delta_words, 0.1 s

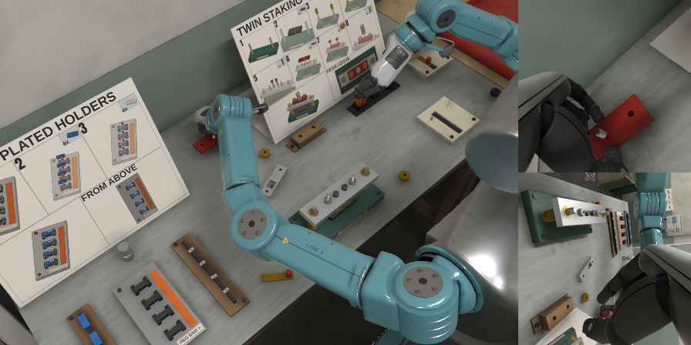R 211 834 841, -47 84 28, -50 1 -86, 12, tips 15 27 124, 15 66 125, 7 43 74. L -133 997 834, 0 100 0, 68 0 -74, 19, tips 17 -22 107, 18 -69 108, 6 -44 63. Base. Camera 1006, -2 81 59, 100 2 0

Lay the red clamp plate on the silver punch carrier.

R right 0 close 1t500500500i500500500m500500500 L right 23 up 37 near 16 tipaway 0 close 15t501486495i502514493m500500500 B500500500
